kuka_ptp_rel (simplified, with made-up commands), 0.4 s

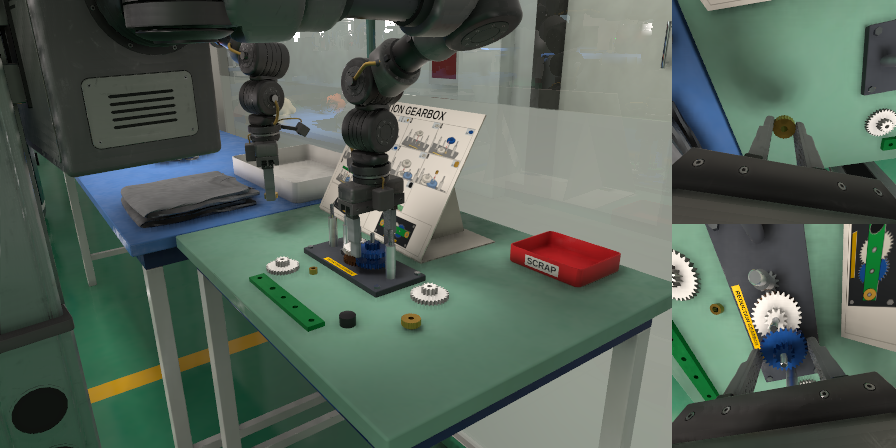R joints 89 9 -118 104 -63 -7 -81, 443 -87 856, 0 0 -100, 100 -9 0, 63. L joints 92 34 -116 121 -67 -11 145, 422 234 893, 0 0 -100, -49 -87 0, 28. Torso joints 788. Base. Camera -143 -775 1220, 56 76 -33, 80 -60 -5

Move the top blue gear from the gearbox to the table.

R: PTP_REL {A1 0.56, A2 0.16, A3 0.30, A4 0.42, A5 -0.32, A6 0.46, A7 0.24}
R: GRIP(52.2)
L: PTP_REL {A1 -0.02, A2 -0.03, A3 0.00, A4 -0.06, A5 0.01, A6 0.01, A7 -0.03}
L: GRIP(0.0)
